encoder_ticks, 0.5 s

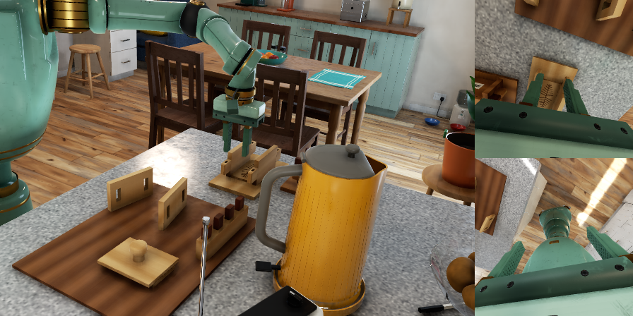R joints 136 19 -91 94 -92 123 -145, 346 -44 447, 0 0 -100, 0 -100 0, 110. L joints 100 98 -105 91 118 -98 -14, 304 624 125, -1 2 -100, -60 -80 -1, 36. Torso joints 425. Base. Camera 1275 375 568, -88 23 -42, 22 97 8
3593,2263,1015,3119,1006,3452,404,110,3190,3166,851,3078,3390,929,1890,36,425,0,0,2048

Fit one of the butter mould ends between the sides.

3593,2263,1016,3119,1007,3452,405,110,3140,3001,878,3182,3382,951,2199,39,425,0,0,2048
